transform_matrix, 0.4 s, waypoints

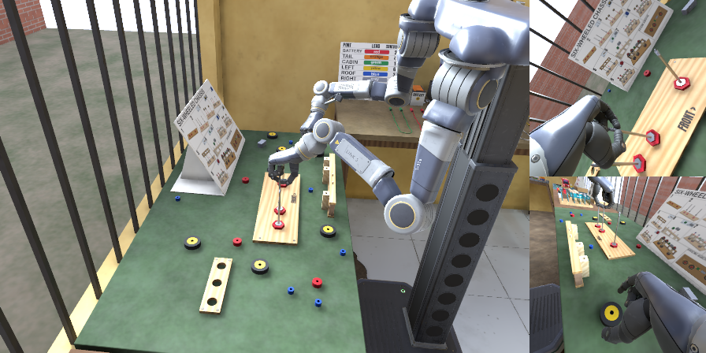R 344 -365 35, -28 31 -91, 70 71 3, 47, tips 15 4 125, 15 89 125, 6 44 74, -10 40 66, -22 39 60. L 474 55 121, 17 17 -97, -91 40 -9, 0, tips 18 -36 106, 19 -52 108, 6 -45 62, -10 -43 56, -22 -42 50. Base. Camera 424 1051 776, 8 -84 -53, -99 -10 1
right matrix: -0.652 0.705 -0.280 0.344 0.632 0.709 0.313 -0.365 0.419 0.027 -0.908 0.035; gripper: 0.047; thumb: 0.015 0.004 0.125; index: 0.015 0.089 0.125; middle: 0.006 0.044 0.074; ring: -0.010 0.040 0.066; little: -0.022 0.039 0.060
left matrix: -0.377 -0.911 0.169 0.474 -0.899 0.403 0.169 0.055 -0.222 -0.088 -0.971 0.121; gripper: 0.000; thumb: 0.018 -0.036 0.106; index: 0.019 -0.052 0.108; middle: 0.006 -0.045 0.062; ring: -0.010 -0.043 0.056; little: -0.022 -0.042 0.050
base: 0.000 0.000 0.000

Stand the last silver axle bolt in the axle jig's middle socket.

right matrix: -0.652 0.705 -0.280 0.340 0.632 0.709 0.312 -0.366 0.419 0.026 -0.908 0.032; gripper: 0.040; thumb: 0.015 0.008 0.125; index: 0.015 0.084 0.125; ring: -0.010 0.041 0.066; little: -0.021 0.039 0.060
left matrix: -0.377 -0.911 0.169 0.474 -0.899 0.403 0.169 0.052 -0.222 -0.088 -0.971 0.116; thumb: 0.018 -0.035 0.106; index: 0.019 -0.053 0.108; little: -0.021 -0.042 0.050
